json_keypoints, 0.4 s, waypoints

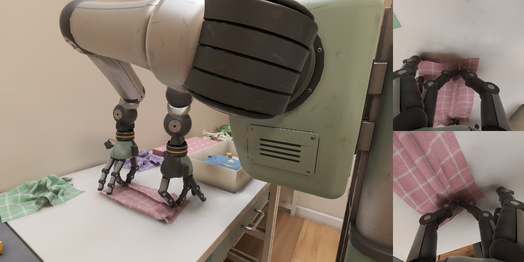R 350 -8 20, 2 -3 -100, -41 -91 2, 0, tips 0 -10 145, 23 78 145, 0 7 147, -23 84 143. L 567 -1 22, -2 3 -100, 1 -100 -3, 0, tips 0 11 144, 23 -79 144, 0 -6 146, -23 -79 145. Base. Camera -17 461 352, 54 -82 -19, -83 -55 5
{"right": {"points": [348.0, -4.1, 140.1, 354.2, 1.4, 20.0, 345.9, -16.7, 20.4], "thumb": [0.0, -9.7, 144.9], "index": [23.0, 78.3, 144.6], "middle": [0.0, 7.1, 147.3], "ring": [-23.0, 83.9, 143.2]}, "left": {"points": [569.7, -4.7, 142.1, 567.6, -10.9, 21.8, 567.4, 9.1, 22.5], "thumb": [0.0, 11.5, 144.3], "index": [23.0, -78.7, 144.5], "middle": [0.0, -6.1, 145.9], "ring": [-23.0, -78.7, 144.8]}, "base": [0.0, 0.0, 0.000]}

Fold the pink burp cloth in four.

{"right": {"points": [346.1, -9.4, 139.8, 356.3, 5.4, 19.5, 339.6, -31.4, 20.3], "thumb": [0.0, -20.3, 145.1], "index": [23.0, 99.1, 131.6], "middle": [0.0, 18.8, 146.6], "ring": [-23.0, 102.7, 128.7]}, "left": {"points": [569.5, -10.5, 141.7, 567.5, -29.8, 21.1, 567.0, 16.1, 22.5], "thumb": [0.0, 22.6, 145.2], "index": [23.0, -102.6, 128.9], "middle": [0.0, -20.6, 146.7], "ring": [-23.0, -100.6, 130.7]}, "base": [0.1, 0.1, 0.000]}
